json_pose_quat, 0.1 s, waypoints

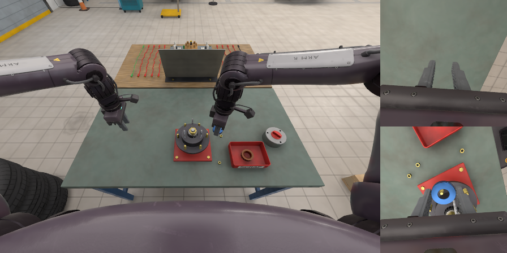R 456 -121 197, -1 0 -100, -93 37 0, 44. L 479 288 192, 0 0 -100, -100 -9 0, 30. Base. Head 0 55. Camera 129 1 684, 57 0 -82, 0 -100 0
{"right": {"position": [0.456, -0.121, 0.197], "rotation": [0.004, 0.560, -0.828, 0.000], "gripper": 0.044}, "left": {"position": [0.479, 0.288, 0.192], "rotation": [0.000, -0.738, 0.675, 0.001], "gripper": 0.030}, "base": [0.000, 0.000, 0.000], "head": [-0.001, 0.961]}

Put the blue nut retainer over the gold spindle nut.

{"right": {"position": [0.476, -0.041, 0.207], "rotation": [0.003, 0.529, -0.849, 0.001], "gripper": 0.034}, "left": {"position": [0.479, 0.287, 0.193], "rotation": [0.000, -0.736, 0.677, -0.003]}, "head": [0.001, 0.962]}
